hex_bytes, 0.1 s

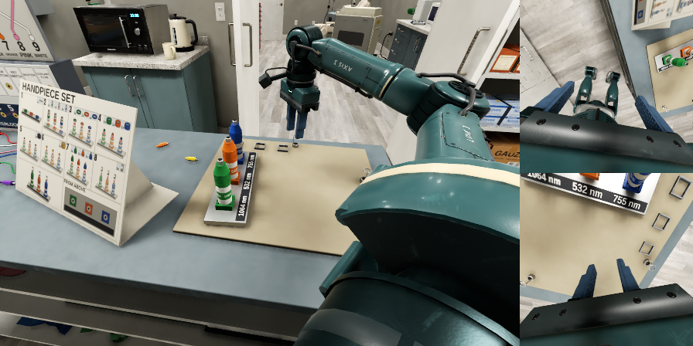R 94 304 576, -1 100 1, -38 -1 92, 38. L -241 54 129, 0 100 0, 68 0 73, 110. Base. Head -47 38. Camera 455, 0 62 79, 100 0 0

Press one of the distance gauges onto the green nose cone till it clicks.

7257548497F77FE742B1F800800800800800800000800800800800800
